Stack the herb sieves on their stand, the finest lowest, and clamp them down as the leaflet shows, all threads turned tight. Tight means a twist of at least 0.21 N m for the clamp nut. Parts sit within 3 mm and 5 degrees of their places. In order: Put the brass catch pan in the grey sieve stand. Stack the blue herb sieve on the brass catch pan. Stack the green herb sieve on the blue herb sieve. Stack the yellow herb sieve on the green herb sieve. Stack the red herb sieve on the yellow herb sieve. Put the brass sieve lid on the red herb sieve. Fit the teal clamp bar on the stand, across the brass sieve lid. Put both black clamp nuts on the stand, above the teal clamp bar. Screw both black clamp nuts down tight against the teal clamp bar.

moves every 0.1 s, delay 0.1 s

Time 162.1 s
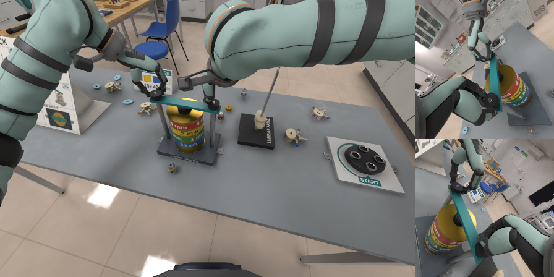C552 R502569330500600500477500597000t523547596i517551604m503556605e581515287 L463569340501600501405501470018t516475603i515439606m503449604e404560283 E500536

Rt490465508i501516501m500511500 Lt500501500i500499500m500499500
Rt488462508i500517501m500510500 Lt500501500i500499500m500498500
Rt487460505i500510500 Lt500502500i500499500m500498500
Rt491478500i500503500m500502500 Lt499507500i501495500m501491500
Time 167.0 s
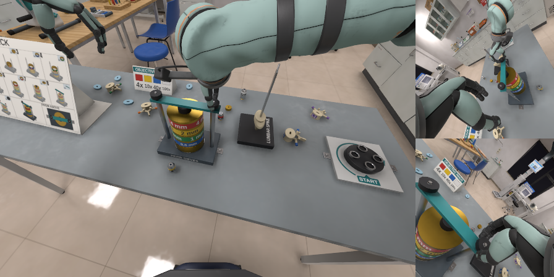C552 R502569330500600500527500596023t505523604i519555605m504561605e566506287 L437539335500600499410500456044t513490604i518432605m503433605e391540275 E500536

R505498499500524500500t514530488
R504498499500525500500t515530487
R504498498500519499500
R505498497500510499500
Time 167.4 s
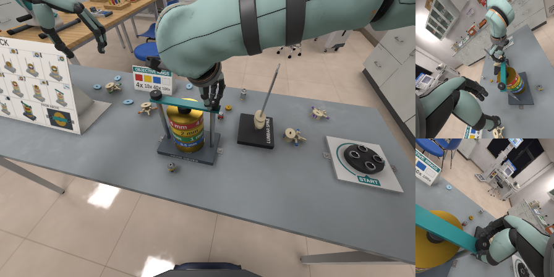C552 R502569331500600500557500582022t511524604i519554605m504561605e556503284 L437540335500600499410500456044t513490604i518432605m503433605e392540275 E500536

Rt501524489i498485494m500488496
hold
Rt494507497i499489495
hold
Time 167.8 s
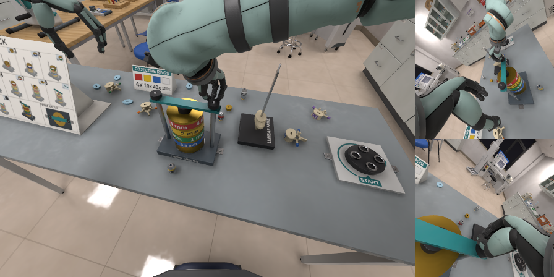C552 R502569331500600500561500579000t523544596i518550603m504557604e555502283 L437540334500600499410500456044t513490604i518432605m503433605e391539274 E500536

hold
hold
R503497496500500500500
hold
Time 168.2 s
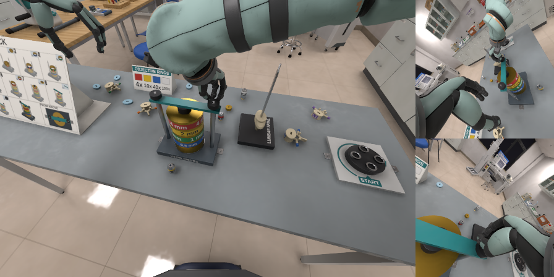C552 R502569331500600500561499579000t523544597i518550603m504557604e555502283 L437539334500600499410500456044t513490604i518432605m503433605e391539273 E500536

Rt494508497i499486495m500488497
hold
Rt496508496
Rt495502499i500492496m500493497
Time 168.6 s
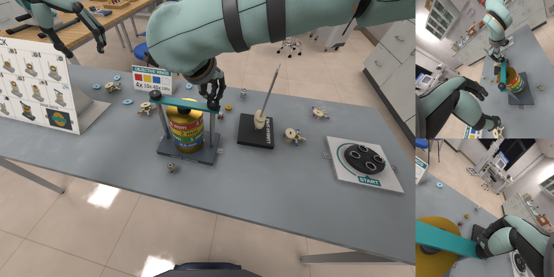C552 R502569332500600501561499579000t522545598i517549604m504556605e554503283 L437539334500600499410500456044t513490604i518432605m503433605e391539274 E500536

Rt492485505i501505500m500502499
Rt491470507i501516502m500510500
R502498494t490466507i501518502m500511500
Rt487462506m500509500
R502502496500500500500t486467501i500505500m500504500
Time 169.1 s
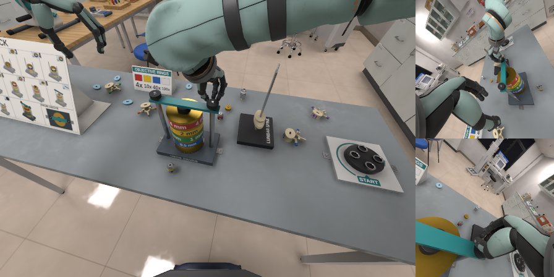C552 R502568332500600501561499579019t523531602i518562605m504564605e554503284 L437539334500600499410500456044t513490604i518432605m503433605e391540274 E500536

Rt494489499m500501500
Rt500502500
Rt502508501
hold
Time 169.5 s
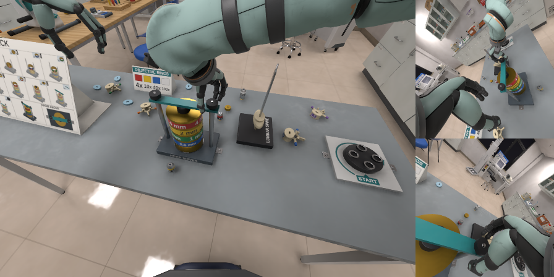C552 R502569332500600501561499579049t511506604i518567605m504567605e553503284 L436539335500600499410500456044t513490604i518432605m503433605e391540275 E500536

hold
R501498499500499500500t501502500
R502498497499483500500
R503499495499463500500
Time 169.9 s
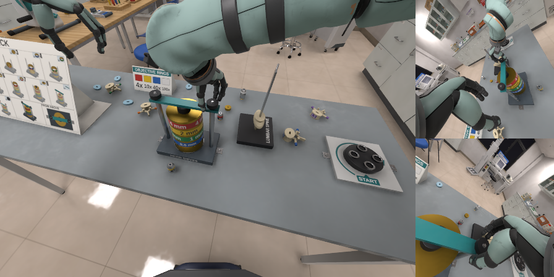C552 R502569332501600500558499582044t512511605i518567605m504567605e557504285 L437539335500600499410500456044t513490604i518432605m503433605e391540275 E500536

R504499495500453501500
R504498497500450501500
R502498498500450500500
R501498498500451500500
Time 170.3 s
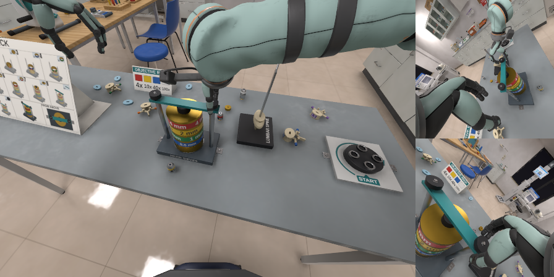C552 R502569330500600500500500600043t513512605i518567605m504567605e574512288 L437539335500600499410500456044t513490604i518432605m503433605e390540275 E500536

R501498499500467501500
R501498500500487501500
hold
R500499498
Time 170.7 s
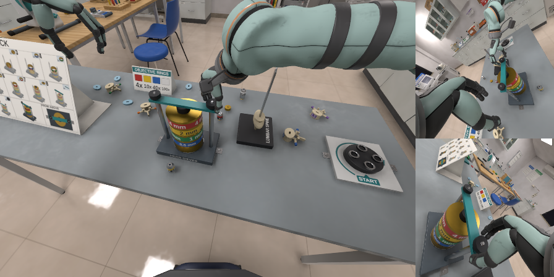C552 R502569330501600500453500588043t513512605i518567605m504567605e585521289 L436539335500600499410500456044t513490604i518432605m503433605e390540275 E500536

Rt500501500i500498500m500499500
Rt500505500i500495500m500495500
Ri500495500
Rt500504500i500495500m500495500
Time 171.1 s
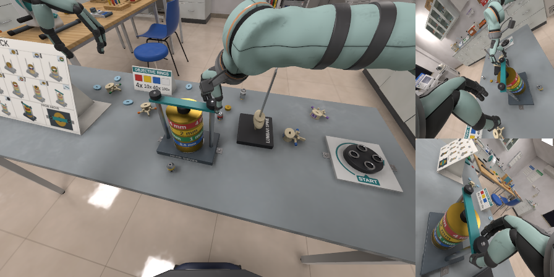C552 R502569330500600500453500588038t513514605i518564605m504564605e586521289 L436539335500600499410500456044t513490604i518432605m503433605e390540275 E500536

Rt500504500i500494500m500495500
Rt500504500i500494500m500495500
Rt500504500i500497500m500498500
Rt500505500i500500499m500501500
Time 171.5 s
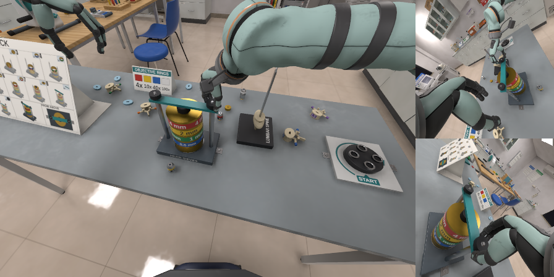C552 R502569330500600500453500588029t513518605i518559606m504560605e586521289 L436539335500600499410500456044t513490604i518432605m503433605e390540275 E500536

Rt500503499i500496499m500499499
Rt501514496i499488497m500494498
Rt502524492i499480494m500489497
Rt503528489i499478492m500488496
Rt503528489
Rt503529489
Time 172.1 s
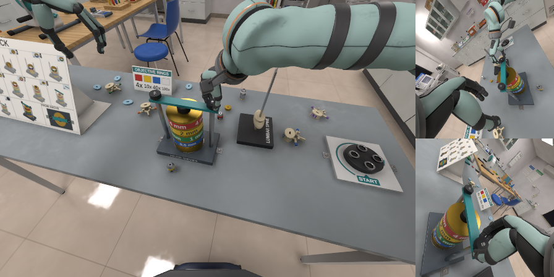C552 R502569330500600500453500588024t513522604i518557605m503558605e586521289 L436539335500600499410500456044t513490604i518432605m503433605e390540275 E500536

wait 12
R501498499500510500500
R501498499500519500500
R501498499501522500500
R502498499501521500500
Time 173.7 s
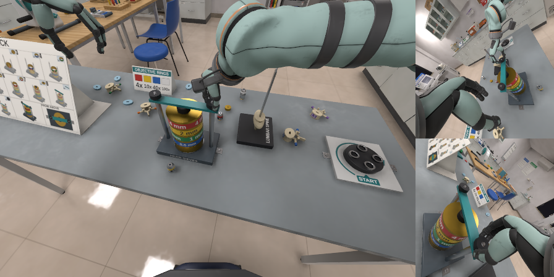C552 R502569330500600500466500594024t511522604i519556605m503559605e583519289 L436539335500600499410500456044t513490604i518432605m503433605e390540275 E500536

R502498499500514500500
Rt510528489m501488496
hold
Rt513529488i498481493
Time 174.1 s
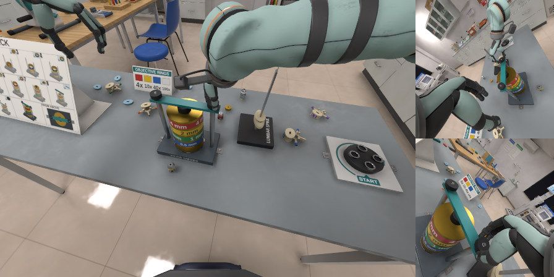C552 R502569330500600500486500599023t506522604i519555605m503559605e579515289 L437539335500600499410500456044t513490604i518432605m503433605e391540275 E500536

R503498499
hold
hold
Rt513529488
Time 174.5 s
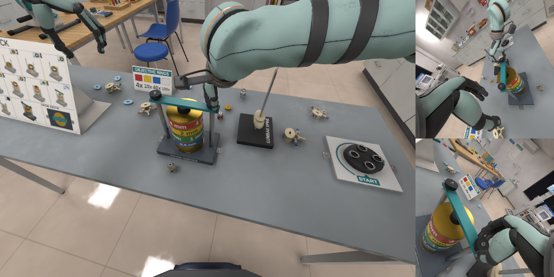C552 R502569330500600500486500599023t508522604i521555605m504559605e578515289 L437539335500600499410500456044t513490604i518432605m503433605e391540275 E500536

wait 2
R502498499500508500500t514529488i496480492
R502498499500515500500
R502498499500511500500
hold
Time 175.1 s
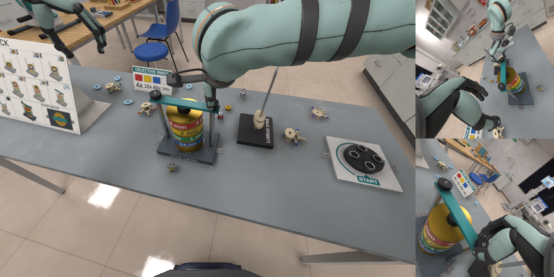C552 R502569330500600500499500600016t521528603i520553605m504559605e575512288 L437540335500600499410500456044t513490604i518432605m503433605e391540275 E500536

Rt499520491m500486495
Rt492512495i498486494m500490497
Rt491502499
hold
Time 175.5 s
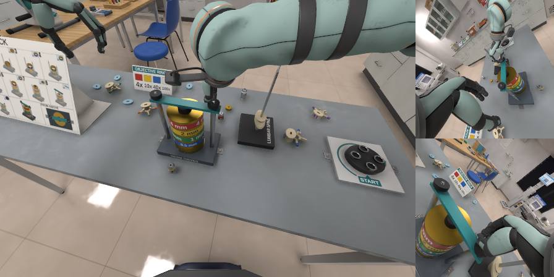C552 R502569330500600500500500600000t525545596i519550604m504556604e575512287 L437540334500600499410500456044t513490604i518432605m503433605e391539274 E500536

Rt492504499i498485494m500490497
Rt492506498i497483493m500488496
hold
hold
R504497497i502481492m501488496
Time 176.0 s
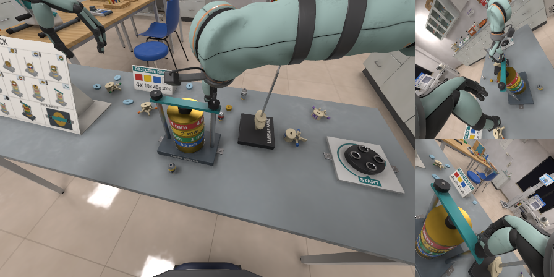C552 R502569330500600500500500600000t522547596i514550604m502555605e576512287 L437540334501600499410500456044t513490604i518432605m503433605e392539274 E500536

hold
hold
hold
hold
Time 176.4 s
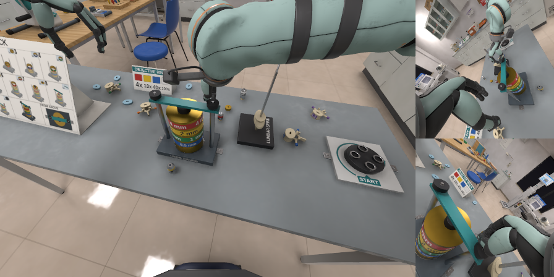C552 R501569331500600500500500600000t523547596i517549604m503554605e574512288 L437539334500600499410500456044t513490604i518432605m503433605e391539274 E500536

R501498498
hold
Rt494507497i500482492m501488496
hold
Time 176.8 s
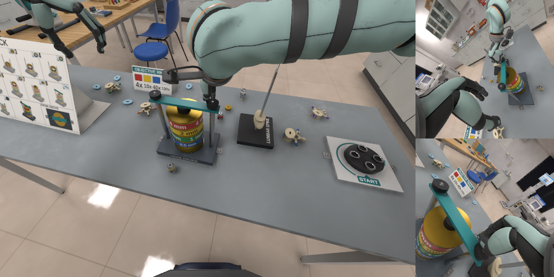C552 R501569332500600500500500600000t523546596i517547604m503552605e573512288 L437539334500600499410500456044t513490604i518432605m503433605e391539274 E500536

R501498498t494507496
Rt494508495i500483492m501489495
hold
Rt494508495i499484493
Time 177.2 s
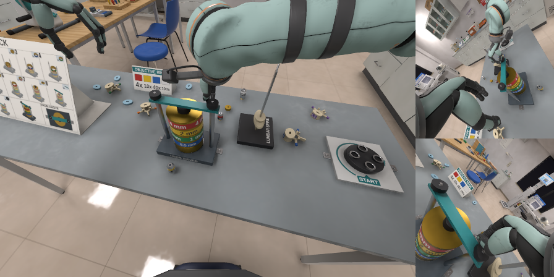C552 R501569332500600500500500600000t524546597i517546604m503550605e573513288 L437539335500600499410500456044t513490604i518432605m503433605e390540274 E500536

hold
Rt495508494
R502498494t494505496i494490496m501493497
R505498490t489490502i495506502m501504500
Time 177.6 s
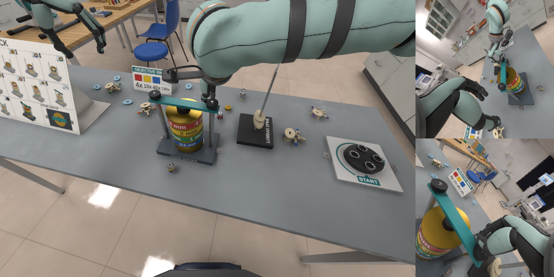C552 R501569332500600500500500600000t528542597i521542604m503550605e573513288 L436539335500600499410500456044t513490604i518432605m503433605e390540274 E500536

R506498490t489470506i498521504m500512500
Rt492466506i501521503m500512500
Rt489464506i501521500m500513499
R505501498t490472502i500510499m500508500
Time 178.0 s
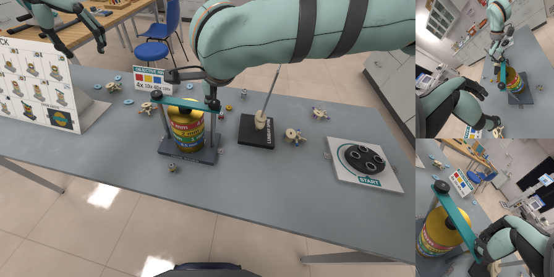C552 R502569330500600500500500600023t521527600i517561608m503561605e576512288 L437539335500600499410500456044t513490604i518432605m503433605e391540275 E500536

Rt496493501i500502498m500503500
Rt500503501
Rt501507501
Rm500499500
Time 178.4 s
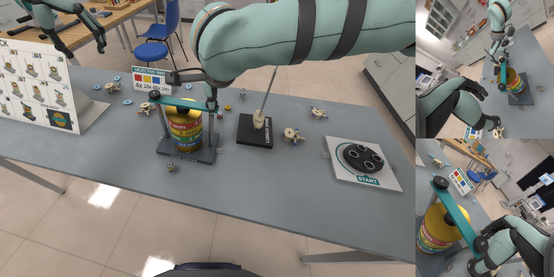C552 R502569330500600500500500600050t513507604i517569606m503568605e574512288 L436539335500600499410500456044t513490604i518432605m503433605e390540275 E500536

Ri501499499
Rt500502501
hold
hold
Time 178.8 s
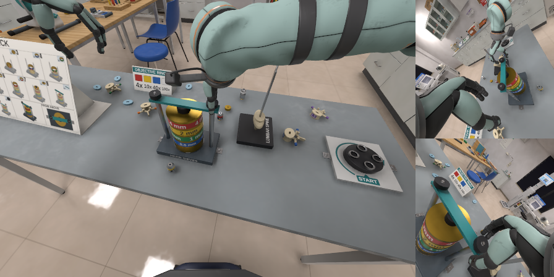C552 R502569330500600500500500600046t513510604i518568605m503568605e574512288 L436539335500600499410500456044t513490604i518432605m503433605e390540275 E500536

hold
R501498499
R501497499
hold
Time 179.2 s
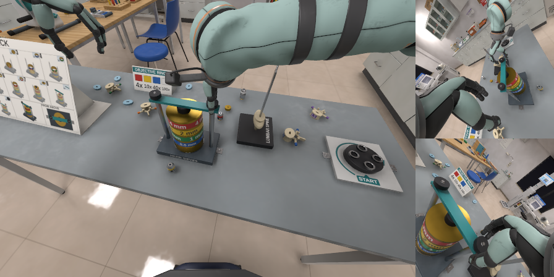C552 R502569330500600500500500600045t513511605i518568605m503568605e574512288 L436539335500600499410500456044t513490604i518432605m503433605e390540275 E500536

L506500498500497500500
R501498499 L514503497500494500500
R501494499 L525507497500491501500
R501489498 L536510496500487501500
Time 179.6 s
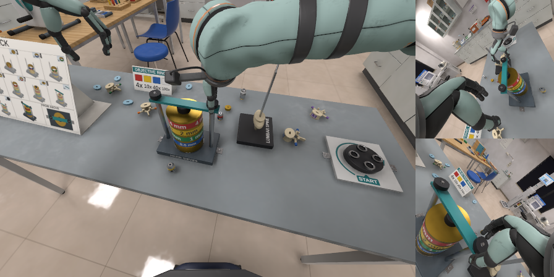C552 R502568331500600500500500600045t513511605i518568605m503568605e575512288 L442542334500600499414499448044t513490604i518432605m503433605e391541276 E500536

R508482497 L542512495500484500500
R517475496 L545513495501483499500
R528471494 L547513495501483499500
R540472493 L546513494500483500500
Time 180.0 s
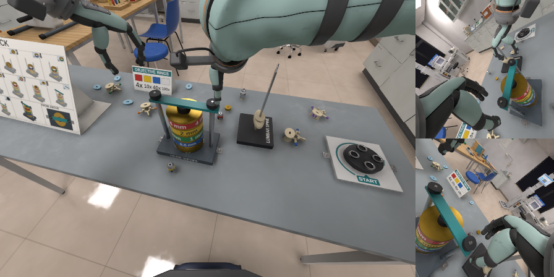C552 R507560330500600500500500600045t513511605i518568605m503568605e578509285 L459547333500600500428499430044t513490604i518432605m503433605e393542278 E500536

R547474492 L546514494500483500500e523500517
R549474491 L547514495501483500500e528500519
R549475491 L546514495501483500500
R548475491 L545513495500483499500
